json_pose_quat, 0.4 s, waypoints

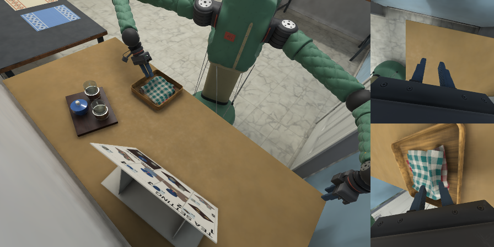R 532 -401 882, 16 53 -83, -21 -80 -56, 30. L 905 511 949, 0 0 -100, 89 -45 0, 30. Base. Camera 1288 -20 1618, -57 -9 -81, -32 94 12
{"right": {"position": [0.532, -0.401, 0.882], "rotation": [0.287, -0.948, 0.128, -0.048], "gripper": 0.030}, "left": {"position": [0.905, 0.511, 0.949], "rotation": [0.002, 0.851, 0.525, 0.001], "gripper": 0.030}, "base": [0.000, 0.000, 0.000]}

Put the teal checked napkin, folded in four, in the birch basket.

{"right": {"position": [0.534, -0.395, 0.893], "rotation": [0.211, -0.972, -0.094, -0.036]}, "left": {"position": [0.906, 0.511, 0.948], "rotation": [0.002, 0.851, 0.525, 0.000]}, "base": [0.000, 0.000, -0.001]}
